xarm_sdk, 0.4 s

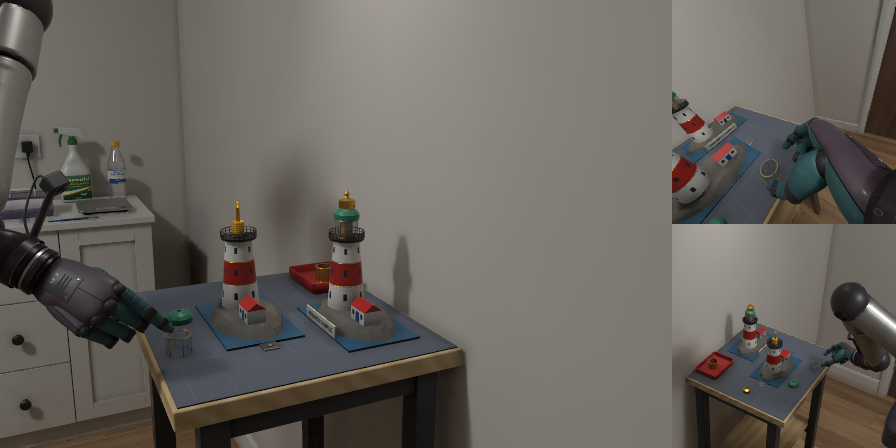R 477 -92 60, 70 33 -64, 42 -91 0, 32, tips 15 14 124, 15 79 125, 6 44 74, -10 40 66, -22 39 60. Base. Camera 469 -853 346, 31 92 -22, 95 -32 1
arm.set_servo_cartesian([476.5, -91.7, 60.1, 179.9, -50.2, 25.2])
arm.set_gripper_position(286)
arm.move_thumb(14.9, 14.3, 124.3)
arm.move_index(14.8, 79.4, 125.5)
arm.move_middle(6.3, 43.6, 73.8)
arm.move_ring(-10.0, 40.1, 66.1)
arm.move_little(-21.5, 38.9, 59.9)
base.move(0.0, 0.0, 0.0)

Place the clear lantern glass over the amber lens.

arm.set_servo_cartesian([491.6, -85.0, 39.3, 179.9, -50.1, 25.2])
arm.set_gripper_position(196)
arm.move_thumb(15.4, 19.8, 123.8)
arm.move_index(15.3, 73.9, 125.0)
arm.move_middle(6.3, 43.6, 72.8)
arm.move_ring(-10.0, 40.1, 64.6)
arm.move_little(-20.9, 38.9, 58.9)
base.move(-0.1, 0.0, 0.0)
